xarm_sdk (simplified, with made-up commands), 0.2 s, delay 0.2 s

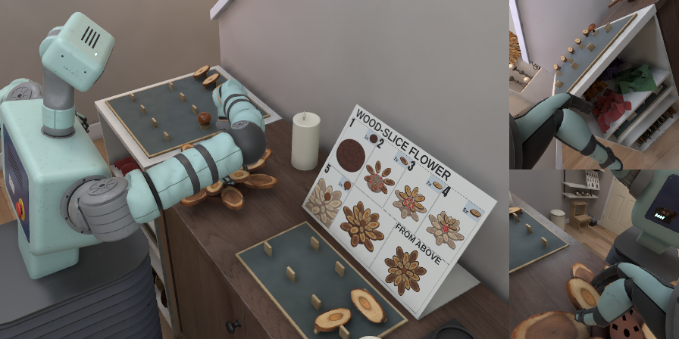R 471 -57 896, 28 -36 -89, -95 -24 -20, 38, tips 13 11 105, 19 62 105, 4 62 105. L 179 492 808, 0 0 -100, -100 0 0, 81, tips 13 10 103, 18 -89 104, 3 -90 105. Base. Camera -66 -1066 1816, 40 68 -62, 86 -51 -1
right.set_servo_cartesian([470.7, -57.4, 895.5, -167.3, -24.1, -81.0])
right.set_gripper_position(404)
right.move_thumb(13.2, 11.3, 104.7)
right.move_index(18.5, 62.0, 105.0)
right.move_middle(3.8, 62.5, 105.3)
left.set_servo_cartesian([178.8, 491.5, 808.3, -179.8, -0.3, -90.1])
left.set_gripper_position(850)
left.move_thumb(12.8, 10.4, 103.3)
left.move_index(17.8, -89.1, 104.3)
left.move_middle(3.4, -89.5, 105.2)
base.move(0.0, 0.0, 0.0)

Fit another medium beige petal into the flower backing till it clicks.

right.set_servo_cartesian([465.8, -55.5, 894.4, -167.4, -24.1, -79.6])
right.set_gripper_position(250)
right.move_thumb(14.9, 39.2, 97.7)
right.move_index(17.5, 44.3, 100.1)
right.move_middle(4.1, 51.3, 102.1)
left.set_servo_cartesian([178.7, 491.7, 808.1, -179.8, -0.3, -90.1])
left.move_thumb(12.7, 10.3, 103.3)
base.move(0.0, -0.2, 0.0)
